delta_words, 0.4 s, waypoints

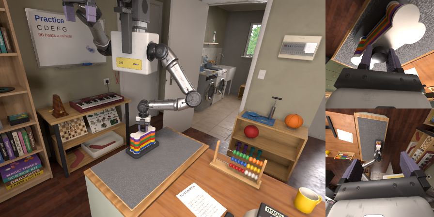R -320 -55 722, 0 100 0, -93 0 38, 94. L -102 590 1010, 0 100 0, 100 -1 -9, 37. Base. Camera 763, 2 39 92, 100 -6 0

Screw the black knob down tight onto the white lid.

R left 1 L right 0 cw 41 close 37 B500500499
